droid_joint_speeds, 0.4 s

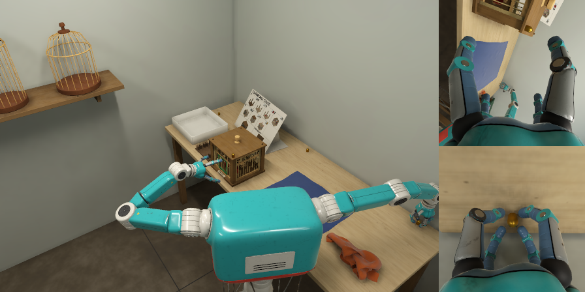R joints 28 95 -97 33 162 -63 -57, 153 -862 20, 3 -3 -100, 95 -30 3, 34, tips 0 -24 123, 23 0 123, 0 23 123, -24 0 123. L joints 36 69 -20 132 -95 44 66, 432 161 266, 46 -79 -41, 86 30 40, 126, tips 0 73 123, 73 0 123, 0 -73 123, -73 0 123. Torso joints 407. Base. Camera -861 259 1353, 80 -9 -59, -12 -99 -2

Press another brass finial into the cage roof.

[-0.04, -0.04, 0.05, -0.05, -0.02, -0.02, 0.00, 0.73, 0.000, 0.000, 0.000, 0.000, 0.000, 0.000, 0.000, 0.000, 0.000, 0.000, 0.000, 0.000, -0.01, 0.00, 0.00, 0.00, 0.00, 0.00, 0.00, 0.00, 0.000, 0.000, 0.000, 0.000, 0.000, 0.000, 0.000, 0.000, 0.000, 0.000, 0.000, 0.000, 0.002, 0.000, 0.000, 0.000]
